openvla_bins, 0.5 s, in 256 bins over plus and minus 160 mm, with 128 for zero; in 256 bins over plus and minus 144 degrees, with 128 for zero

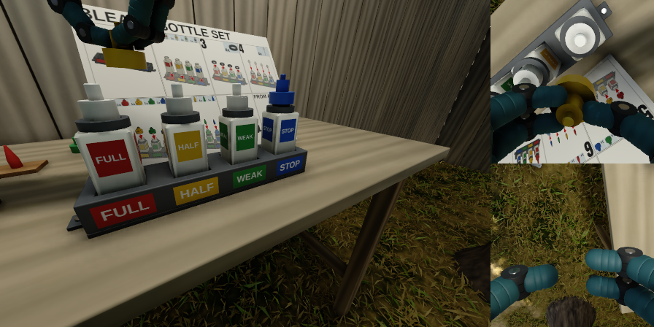R 260 -167 111, -1 91 42, -34 -40 85, 20, tips 0 -19 129, 12 18 131, -12 18 131. L -134 -125 192, 5 90 42, -98 -5 20, 10, tips 0 15 129, 12 -12 131, -12 -13 131. Base. Head 0 25. Camera 148, 0 -91 -42

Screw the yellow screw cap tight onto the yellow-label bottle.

128 128 128 128 128 128 41 128 128 128 128 128 128 128 128 128 161 129 124 127 114 121 0 128 129 129 128 128 128 128 128 127 128 128 128 128 128
